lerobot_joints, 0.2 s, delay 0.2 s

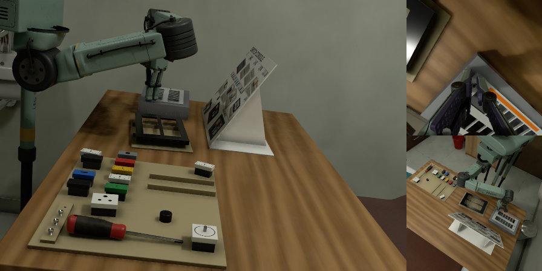R joints -10 109 -83 111 -70 90 63, 384 415 68, 0 0 -100, -87 50 0, 7. Torso joints 583. Base. Camera 939 -1144 454, -21 93 -29, 96 26 14
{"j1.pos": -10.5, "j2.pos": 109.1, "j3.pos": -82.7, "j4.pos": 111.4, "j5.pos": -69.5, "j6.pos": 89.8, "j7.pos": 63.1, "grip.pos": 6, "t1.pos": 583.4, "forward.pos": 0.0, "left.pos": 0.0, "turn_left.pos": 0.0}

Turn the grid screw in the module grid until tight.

{"j1.pos": -11.2, "j2.pos": 110.0, "j3.pos": -83.4, "j4.pos": 111.0, "j5.pos": -69.1, "j6.pos": 88.7, "j7.pos": 113.6, "grip.pos": 0, "t1.pos": 583.4, "forward.pos": -0.1, "left.pos": 0.1, "turn_left.pos": 0.0}
